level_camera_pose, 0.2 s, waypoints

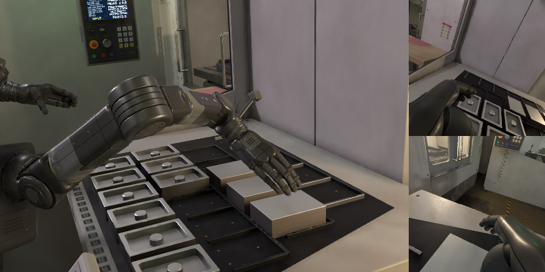R 150 417 997, 42 89 17, 45 -4 -89, 96, tips 15 -21 118, 21 115 119, 4 115 120, -13 115 117, -28 110 98. L -472 278 1366, 76 48 -43, -55 12 -83, 96, tips 15 12 123, 21 -106 124, 4 -106 125, -13 -107 122, -28 -104 102. Camera 1373, -2 29 96, 100 7 0
R538604499542589517545496411096t500500500i500500500m500500500r500500500l500500500 L382569591576548457445512417096t500500500i500500500m500500500r500500500l500500500

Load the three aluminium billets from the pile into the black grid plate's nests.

R536601499553582524544498410096i500500499r500501499l499503497
